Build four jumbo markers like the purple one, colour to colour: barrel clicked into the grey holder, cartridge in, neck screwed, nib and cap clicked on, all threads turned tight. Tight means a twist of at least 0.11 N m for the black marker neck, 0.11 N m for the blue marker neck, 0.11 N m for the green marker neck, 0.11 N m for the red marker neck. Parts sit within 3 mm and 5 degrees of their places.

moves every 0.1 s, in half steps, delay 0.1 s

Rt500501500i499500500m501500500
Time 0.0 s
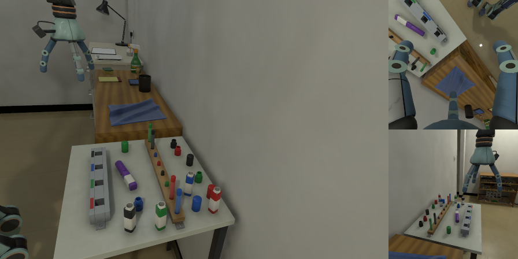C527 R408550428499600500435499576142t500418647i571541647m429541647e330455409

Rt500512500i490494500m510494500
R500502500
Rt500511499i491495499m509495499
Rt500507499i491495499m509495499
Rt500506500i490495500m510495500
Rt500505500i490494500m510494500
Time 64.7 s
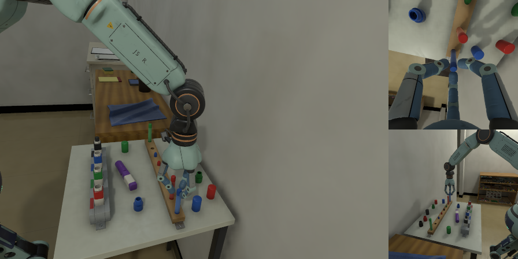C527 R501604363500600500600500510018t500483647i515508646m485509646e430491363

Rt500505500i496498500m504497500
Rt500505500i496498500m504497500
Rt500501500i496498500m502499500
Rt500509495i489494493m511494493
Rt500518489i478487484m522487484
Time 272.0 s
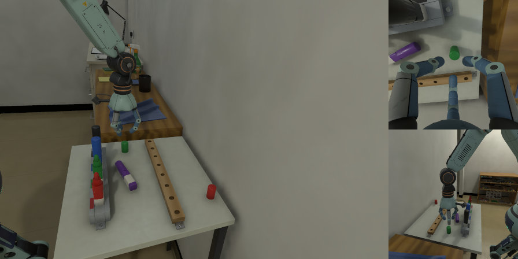C527 R444607438499600499532501595038t500473646i524514647m477513647e403477399

R501530501
R499512499
hold
R500500500
hold
R500510500
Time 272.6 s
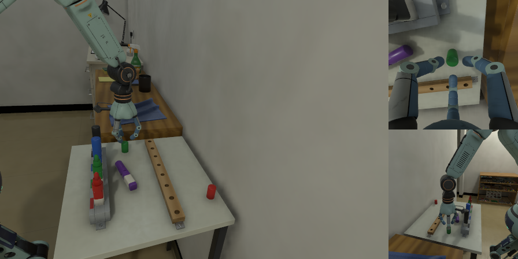C527 R444613439500600500532500595038t500473646i524514647m477513647e406481402

R500530497
R498538496
R500534497
R499522499
R500510500
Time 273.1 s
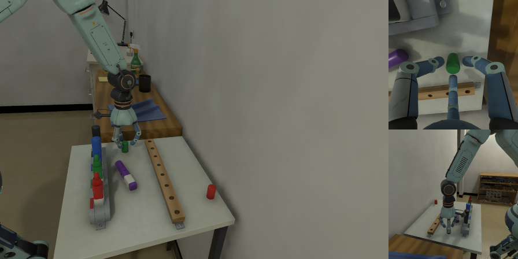C527 R444620438500600500532500595038t500473646i524514647m477513647e409485404

R500502500
hold
hold
Rt500504501i496498500m504498500
hold
Rt500504500i496498500m504498500
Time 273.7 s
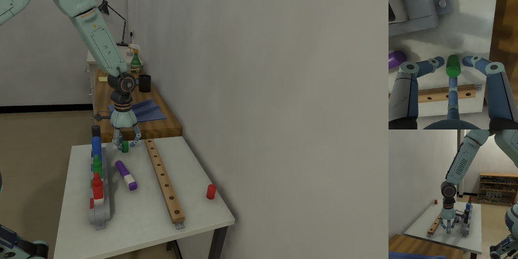C527 R444621438500600500532500595037t500474646i523513647m477513647e410486404

Rt500506500i496497500m504498500
Ri496497500m504498500
Rt500505500i496497500m504498500
Rt500501500i495498500m502499500
Rt500510496i488493494m512493494
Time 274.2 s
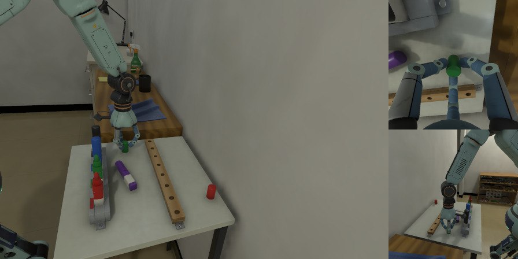C527 R444621438500600500532500595024t500481647i518510647m482510647e410486404

Rt500520489i476486484m524486484
Rt500528483i468481474m533481474
R500498500i470482476m532482476
R500496500t500526484
R500488500
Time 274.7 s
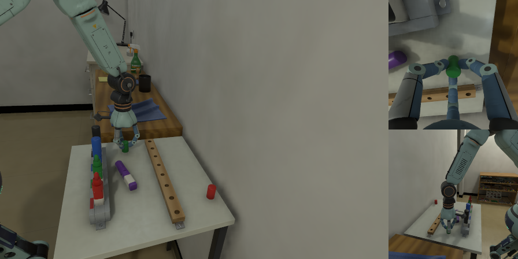C527 R444621438500600500532500595019t500483646i515509646m484509646e410486404

R500476500t500525485
R500452497
R498424490
R498404476
R498394456
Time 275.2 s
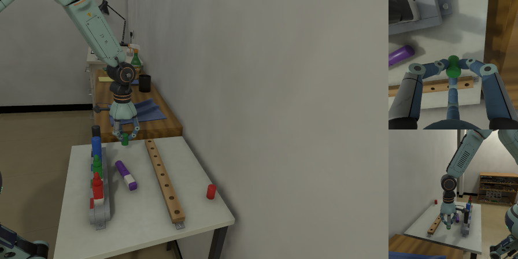C527 R444610438500600500532499595019t500483646i515509646m484509646e405479400

R496400435
R495410415497500500500
R495428398
R495448387
R493464380
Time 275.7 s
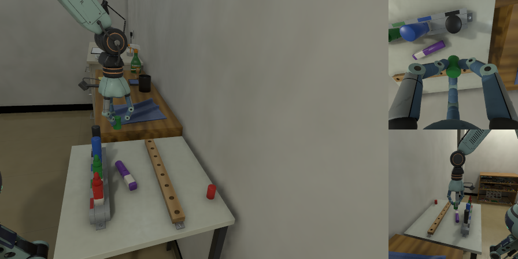C527 R442585418501600500532499595019t500483646i515509646m484509646e391462381

R493474374
R495490381
R495508395
R495522421i471481477m532483476
R498530456
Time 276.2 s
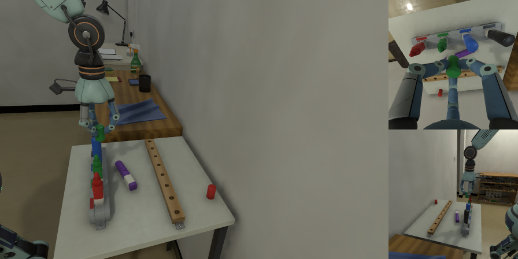C527 R440580387500600501532499595019t500483646i515509646m484509646e381456368

R500526483
R501514496
hold
hold
hold
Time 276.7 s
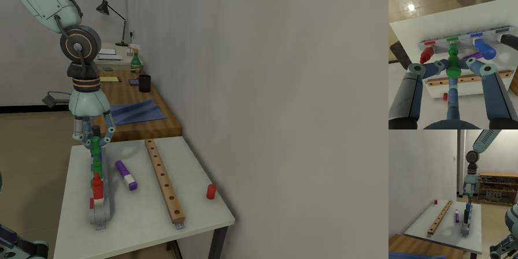C527 R440584381500600500532500595019t500483646i515509646m484509646e384457367

R506508503496500510500
R510516504492500520500
R513524504493500521500
R509524503495500520500
R504520501496500516500
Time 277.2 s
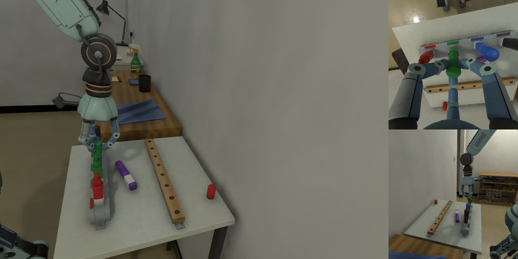C527 R442588382487599496531508595019t500483646i515509646m484509646e392460370

R504516501497500509500
R503512500499500504500
R500506500499500507500
R497504500497500509500
R496502499499500507500
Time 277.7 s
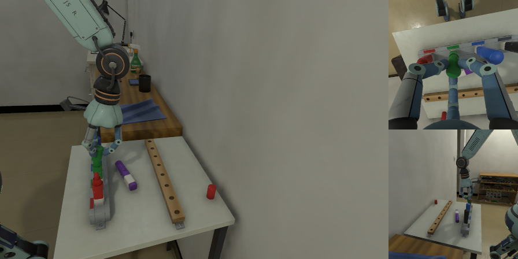C527 R442591382478597493530513594019t500483646i515509646m484509646e400465372

R494504497500500500500
R496506499501500493500
R493506499505500480500
R491506497508500472500
R493502499505500480500
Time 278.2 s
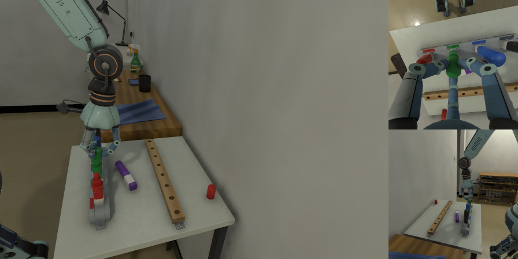C527 R441593381486599495531509595019t500483646i515509646m484509646e398464371

R497500500
hold
hold
R497504500504500493500t499528483i468479473m534482473
R496510499505500486500t499529481i466478470m536480470
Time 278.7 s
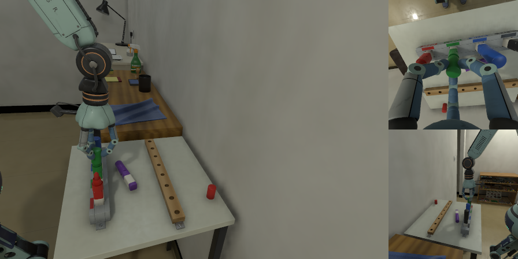C527 R440593381493600497532505595019t500483646i515509646m484509646e394461370

R496516499t499530480i466478469m537480469
R499520499501500496500t499530480
R500522500t499530480
R499526499
R500528500i464480470m535479470
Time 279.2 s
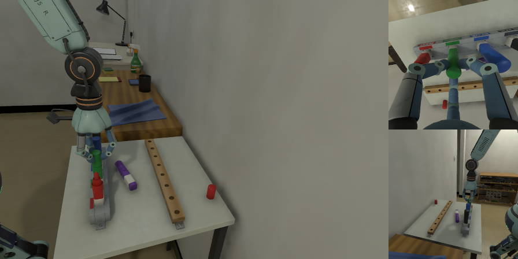C527 R440596381500600499532500595019t500484645i516509645m485510645e393461370

R499522501
R499508501
R499496501
R499496501
hold
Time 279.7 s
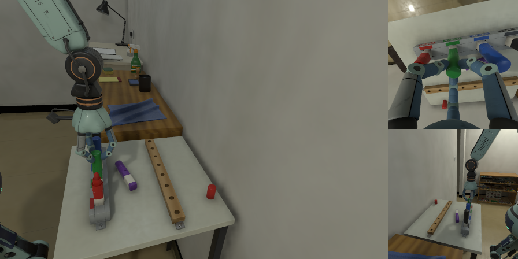C527 R440596381500600499532501595019t500483645i515509645m485509645e393461370

hold
Rt500516492i480488488m520488488
Rt500500499i499500500m501500500
R500496500t500498500i502501500m499501500
R500492500t500496500i503502500m497502500
R499482499i503502500
R503470500500502500500i502501500
R518454501500508500500m499501500
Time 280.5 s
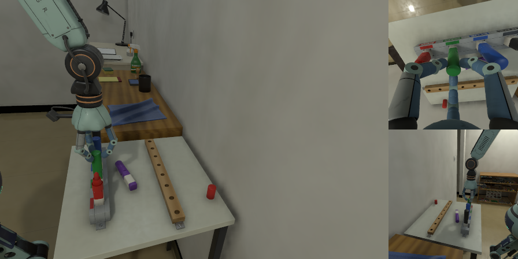C527 R440594381499600499532501595027t500479646i519511646m481511646e391460369

R537446502500514500500t500498500i501501500m499501500
R569468503500520500500t500497501i502501501m498501501
R599502506500522500500t500497501m498501501
R612524508500522500500t500497501m498501501
R612532508500524500500i501501500
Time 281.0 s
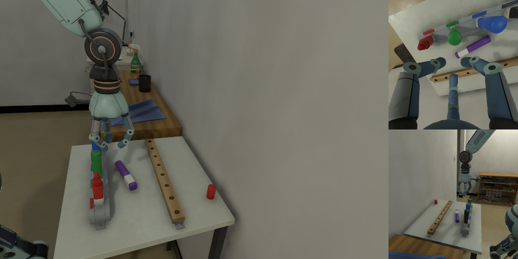C527 R455585382499600500545501589032t500476646i521512646m479512646e395462369

R610534506501524499500
R610536506500524497500m499500500
R610536506500524497500i501500500
R612534508500522497500
R612534508500522497500
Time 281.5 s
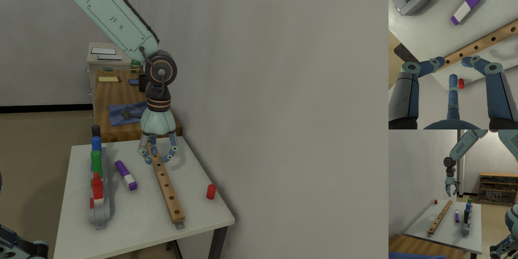C527 R485594384499600500564501577035t500474647i522513646m478513647e418479372

R610536506500524497500
R612538508500524497500
R606538508500522497500
R592542505501522499500
R572546506503518497500
